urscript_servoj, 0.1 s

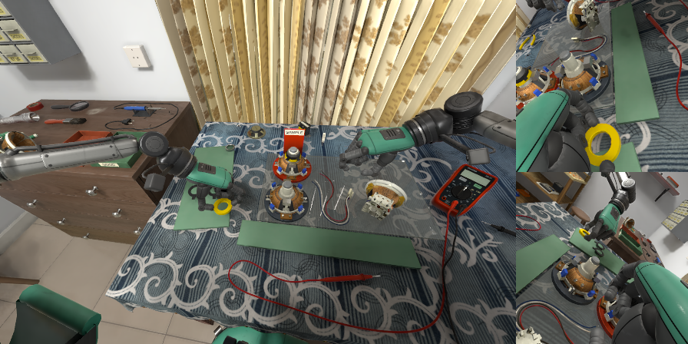R joints 89 38 -84 71 139 -73 -86, 543 -75 106, -9 33 -94, -26 90 34, 22, tips 17 21 106, 17 73 108, 6 44 74, -10 40 66, -22 39 59. L joints 103 84 -110 121 112 -47 -35, 393 220 51, -19 -9 -98, -48 88 1, 27, tips 16 -18 107, 16 -75 107, 6 -45 63, -10 -42 56, -22 -42 51. Torso joints 180. Base. Head 18 36. Camera 171 27 473, 63 25 -73, 30 -95 -6
servoj([1.5518, 0.6679, -1.4693, 1.2306, 2.4173, -1.2794, -1.4968]) # right
rq_move(197) # right
set_thumb([0.017, 0.021, 0.106]) # right
set_index([0.017, 0.073, 0.108]) # right
set_middle([0.006, 0.044, 0.074]) # right
set_ring([-0.010, 0.040, 0.066]) # right
set_little([-0.022, 0.039, 0.059]) # right
servoj([1.8001, 1.4620, -1.9143, 2.1077, 1.9587, -0.8265, -0.6105]) # left
rq_move(183) # left
set_thumb([0.016, -0.018, 0.107]) # left
set_index([0.016, -0.075, 0.107]) # left
set_middle([0.006, -0.045, 0.063]) # left
set_ring([-0.010, -0.042, 0.056]) # left
set_little([-0.022, -0.042, 0.051]) # left
set_torso([0.180])
set_base([0.000, 0.000, 0.0000])
set_head([0.3149, 0.6273])

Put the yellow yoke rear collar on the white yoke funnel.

rq_move(196) # right
set_index([0.016, 0.073, 0.108]) # right
set_middle([0.006, 0.043, 0.074]) # right
set_little([-0.021, 0.039, 0.059]) # right
servoj([1.9561, 1.3577, -1.9780, 2.1391, 1.8685, -0.7886, -0.2923]) # left
rq_move(223) # left
set_thumb([0.016, -0.025, 0.106]) # left
set_index([0.017, -0.069, 0.105]) # left
set_middle([0.007, -0.045, 0.062]) # left
set_ring([-0.011, -0.043, 0.056]) # left
